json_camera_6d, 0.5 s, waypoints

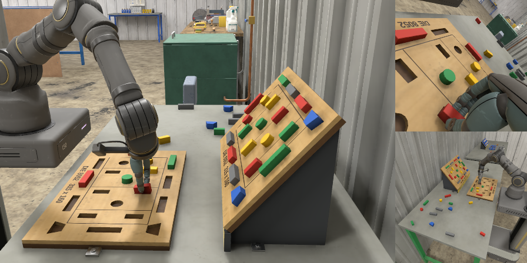R -125 120 835, 0 94 33, -1 -33 94, 10, tips 13 26 104, 17 49 105, 4 48 105. Base. Camera 433, -1 -94 -34
{"arm": {"position": [-0.125, 0.120, 0.835], "rotation": [-1.000, 0.000, -0.014, -0.013, -0.331, 0.943], "gripper": 0.010, "thumb": [0.013, 0.026, 0.104], "index": [0.017, 0.049, 0.105], "middle": [0.004, 0.048, 0.105]}, "base": [0.000, 0.000, 0.000]}

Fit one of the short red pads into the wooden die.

{"arm": {"position": [-0.124, 0.128, 0.838], "rotation": [-1.000, -0.019, -0.021, -0.013, -0.336, 0.942], "gripper": 0.000, "thumb": [0.013, 0.041, 0.099], "index": [0.017, 0.039, 0.101], "middle": [0.004, 0.043, 0.103]}, "base": [0.000, 0.000, 0.000]}
